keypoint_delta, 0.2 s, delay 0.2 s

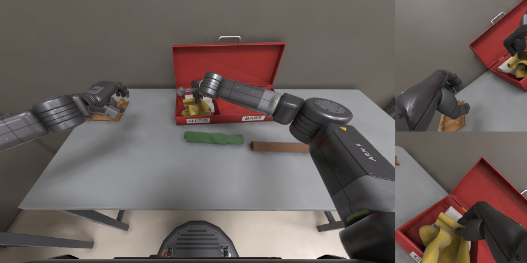R -7 438 564, -6 97 25, -26 -25 93, 0, tips 14 37 126, 20 52 126, 3 52 127, -13 47 121, -28 48 109. L -271 347 428, 6 87 50, -9 50 -86, 40, tips 14 -20 124, 21 -74 125, 4 -75 125, -13 -75 122, -27 -77 109. Base. Head 0 49. Camera 1398, 0 77 64, 100 0 0

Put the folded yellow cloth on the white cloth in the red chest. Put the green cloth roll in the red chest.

R497511523501499499505502491t503527489i500486495m501490495r500500500l500500500 L500500500500502496501498504t500500500m500500500r500500500l500500500 B500500500
